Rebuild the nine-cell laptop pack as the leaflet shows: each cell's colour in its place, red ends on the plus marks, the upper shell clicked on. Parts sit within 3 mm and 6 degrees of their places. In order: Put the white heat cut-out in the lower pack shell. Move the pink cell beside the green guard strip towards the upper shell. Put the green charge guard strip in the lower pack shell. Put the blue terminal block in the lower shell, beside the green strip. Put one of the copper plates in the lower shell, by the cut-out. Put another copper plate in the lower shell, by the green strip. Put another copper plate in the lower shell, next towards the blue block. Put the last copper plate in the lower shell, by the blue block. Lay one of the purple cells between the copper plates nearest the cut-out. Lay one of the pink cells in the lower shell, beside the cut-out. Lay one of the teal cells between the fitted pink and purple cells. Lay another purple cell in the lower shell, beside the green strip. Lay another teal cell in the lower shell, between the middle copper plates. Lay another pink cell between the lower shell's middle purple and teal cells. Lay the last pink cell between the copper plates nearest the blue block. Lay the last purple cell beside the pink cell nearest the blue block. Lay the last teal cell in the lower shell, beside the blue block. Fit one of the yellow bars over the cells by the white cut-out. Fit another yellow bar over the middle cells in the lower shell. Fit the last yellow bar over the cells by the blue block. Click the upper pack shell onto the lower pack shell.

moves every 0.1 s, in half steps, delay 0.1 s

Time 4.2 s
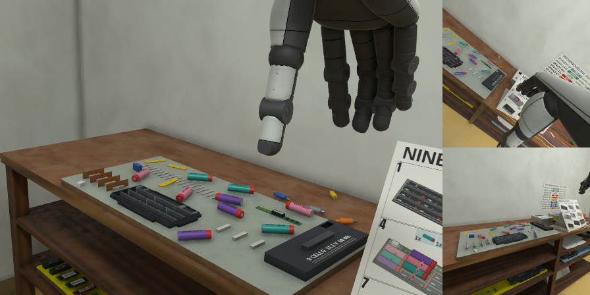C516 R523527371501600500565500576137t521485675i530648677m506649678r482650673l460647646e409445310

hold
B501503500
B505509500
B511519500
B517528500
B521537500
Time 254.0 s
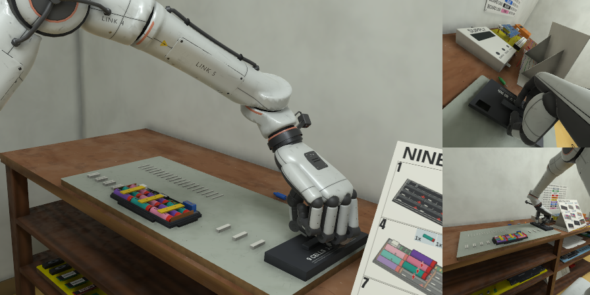C516 R549601449502600500571498429006t524544654i526580656m509561605r486557594l470555584e437499423

Ri500496500
Rt500504499i500498499r500500499
Rt501509497i501495497m500501497r500500496l501501497
Rt502512496i502491495m500500495l501501496
Rt502511496r500500496
R497496499t501511496i502490495m500500495r500500496l501501496
R497490499m500500496r500500496
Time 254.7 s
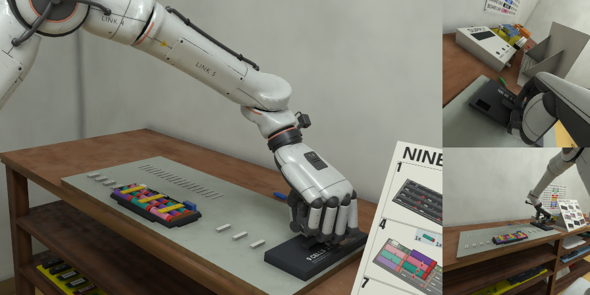C516 R549601449502600500571499429002t524547654i527579656m509561600r486557590l470556580e437499423

R497480499t501511496m500500496r500501496l500501497
R499470498m500500496r500501496l500501497
R500462500
R496458502m500500496r500501496l500501497
R475468512500512500500m500501496r500501496l500501497
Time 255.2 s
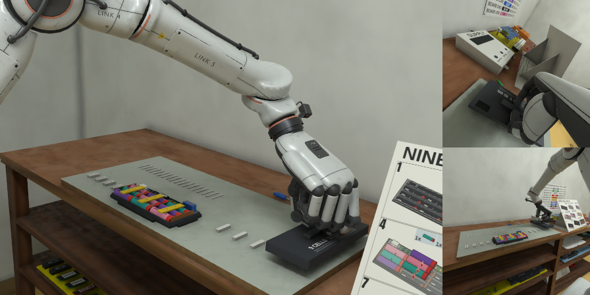C516 R549595449502600500571499429002t524547654i527579656m509562594r486558584l470558575e435498422

R450484525498526501500
R419494544498544501500m500502498r499502498
R397496554500556500500
R388498561500562500500
R387500560499562503500
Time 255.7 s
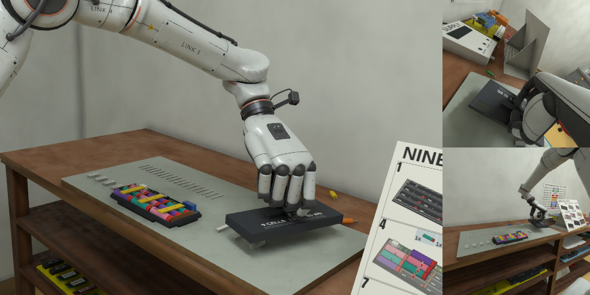C516 R530591459503600500542499409003t524547654i527579656m509564590r486560580l469559573e431497427

R383500561500562504500
R385500561500562504500
R385500561500564504500
R388500561499562503500
R385500561501562502500
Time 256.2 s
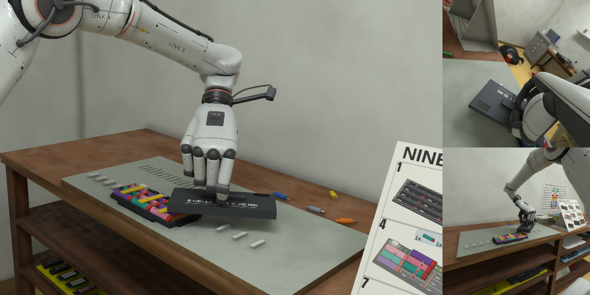C516 R500591475503600499485500401003t524547654i527579656m509564589r486560580l469559573e429501437

R383502561502564504500
R385502560502564504500
R394504556502558504500
R415506541502546504500
R443506525502530504500
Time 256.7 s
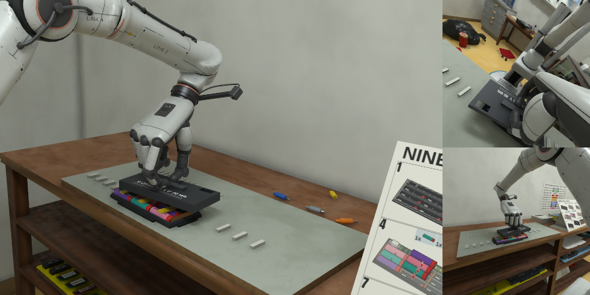C516 R471592491503600498435500424003t524547654i527579656m509564589r486560580l469559573e426502442

R472504511502516504500
hold
hold
R499498498
R497500499
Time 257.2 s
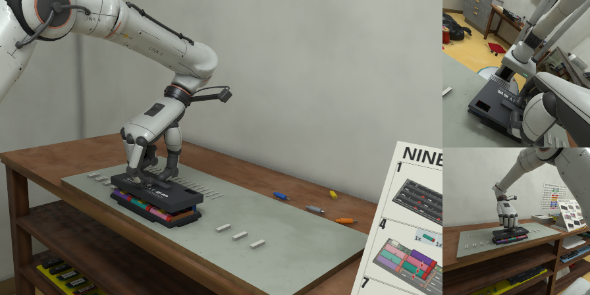C516 R466593494502600498428500431003t524547654i527579656m509564589r486560580l469559573e425502443

R496510497502500499500
R496520497
R496522497502500499500
R499518498
R499512498
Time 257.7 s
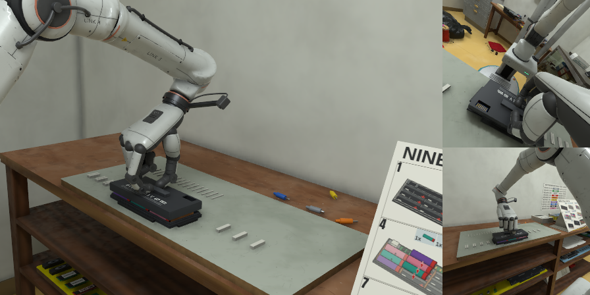C516 R465597494502600499428501431003t524547654i527579656m509564589r486560580l469559573e425502443

R499508498
R499504498
hold
hold
R501502497
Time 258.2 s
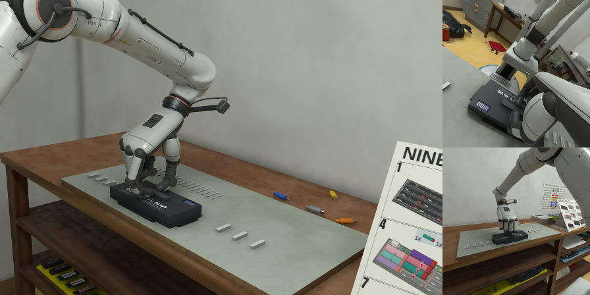C516 R465599494502600499428501431003t524547654i527579656m509564589r486560580l469559573e425502443

R501508497501500502500
R499512498
R499516498
R499522498
R499528498
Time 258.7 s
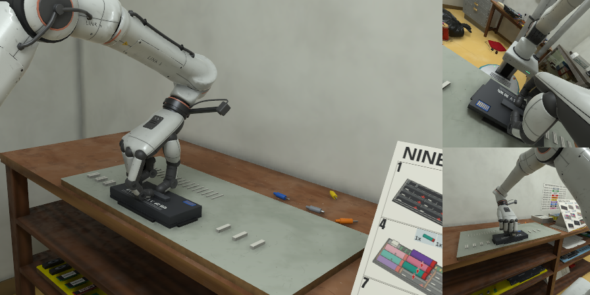C516 R465600494501600500428501431003t524547654i527579655m509564589r486560580l469559573e426503443

R499532498
R499538498
R501542497499498503500
R501548497
R501548497
